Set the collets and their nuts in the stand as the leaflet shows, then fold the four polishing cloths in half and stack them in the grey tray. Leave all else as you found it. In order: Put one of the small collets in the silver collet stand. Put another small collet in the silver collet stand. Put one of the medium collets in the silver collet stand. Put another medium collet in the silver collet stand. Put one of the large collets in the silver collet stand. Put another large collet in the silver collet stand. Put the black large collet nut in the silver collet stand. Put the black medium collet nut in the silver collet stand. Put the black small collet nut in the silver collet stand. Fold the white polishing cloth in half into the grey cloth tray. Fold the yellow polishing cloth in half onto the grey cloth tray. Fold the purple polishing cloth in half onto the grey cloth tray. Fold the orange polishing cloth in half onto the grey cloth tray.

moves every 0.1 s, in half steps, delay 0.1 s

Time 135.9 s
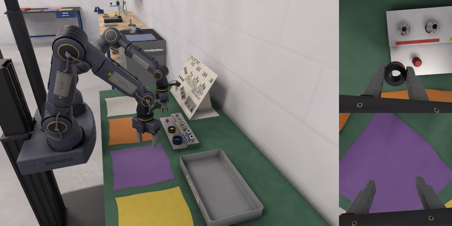C530 R475659454500600501587500451065e424544432 L494669542509600501511500401033e425571568

L505506475
L505506475498500501500
L504508476
L504508476
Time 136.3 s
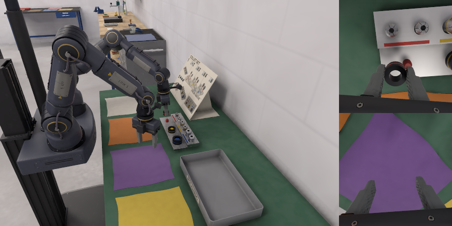C530 R475659454500600501587500451065e424544432 L495670538508600501511500401033e427573565

L503510479
L504510483
L502508489
L500504493
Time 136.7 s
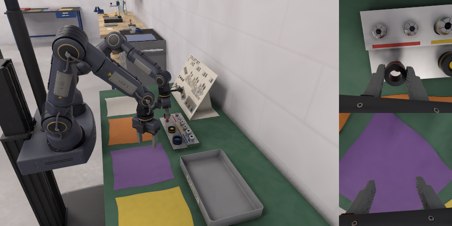C530 R475659454500600501587500451065e424544432 L497673534508600501511500401033e429575562

L499502498
hold
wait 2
L497498499
L497502499
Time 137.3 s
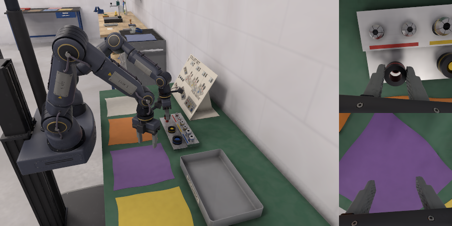C530 R475659454500600501587500451065e424544432 L497673533508600501511500401033e430576562

L497506499
L498508501
L498508501
L498510501
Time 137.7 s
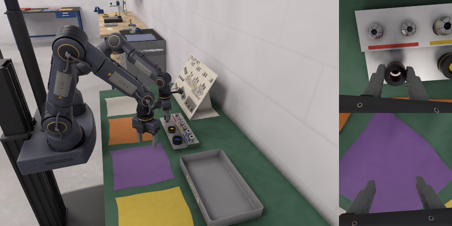C530 R475659454500600501587500451065e424544432 L497675533508600501511500401033e430576562

L498510501
L497510499
L497510499
L497510502
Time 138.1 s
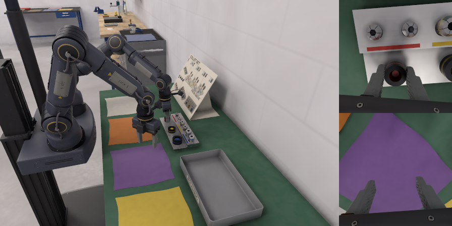C530 R475659454500600501587500451065e424544432 L497677533508600501511500401033e431578561

L497508502
L498506501
L498504501
L498498501
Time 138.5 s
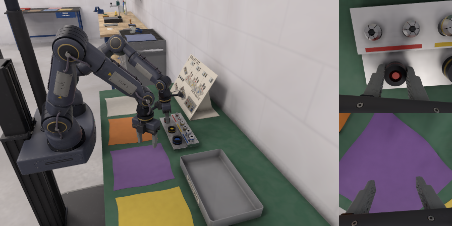C530 R475659454501600501587500451065e424544432 L497679533508600501511500401033e432579561

hold
hold
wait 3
L497498499500500500514
hold
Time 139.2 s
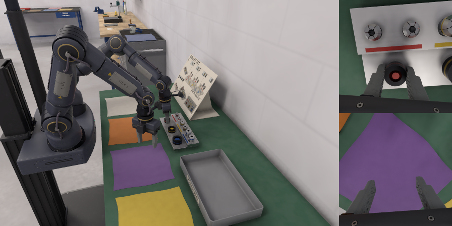C530 R475659454500600501587500451065e424545432 L497679533508600501511500401033e432579561

hold
hold
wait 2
R498494501 L498494501
R498480501e503484501 L498482501e500484500
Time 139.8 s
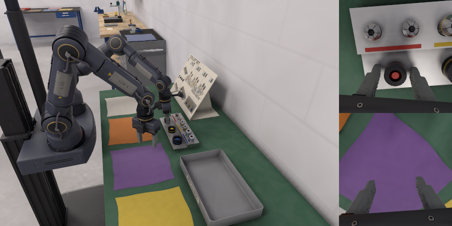C530 R475659454500600501587500451065e424544432 L497679533508600501511500401047e432579561

R498466501e504468502 L498466501e502468499
R497460499e506460501 L498460501e502460499
R496470500e506470501 L497470502e502472499
Re504484502 L498484501e501486502
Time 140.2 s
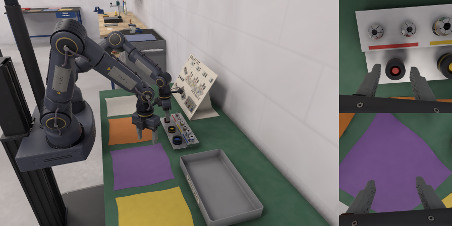C530 R475652454501600501587500451065e424537432 L497672533508600501511500401047e432571561

hold
R498498501
hold
hold
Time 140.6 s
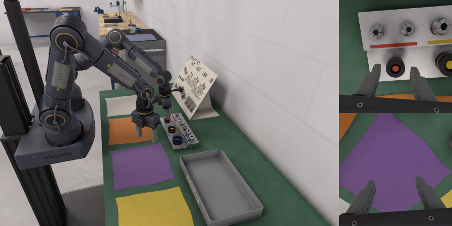C530 R475651454500600501587500451065e424537432 L497672533508600501511500401047e432571561

R490500518500496500480 L486482504502500499497
R484502539500492500500 L472470511502502499500
R475504564500486500500 L456466528500510500500
R468506580500484500500 L445474545498520501500
